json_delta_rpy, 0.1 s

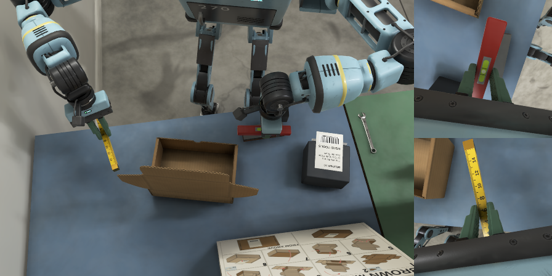R 527 -312 128, 29 22 -93, 50 -87 -5, 15. L 455 140 124, 0 0 -100, -99 -13 0, 25. Base. Camera 909 62 1098, -38 -8 -92, -14 99 -3

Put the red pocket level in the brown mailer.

{"right": {"grip": 0.08}, "left": {"position": {"x": 17.4, "y": -21.8, "z": -0.2}, "rotation": {"roll": 0.0, "pitch": 0.0, "yaw": -1.1}, "grip": 0.14}}
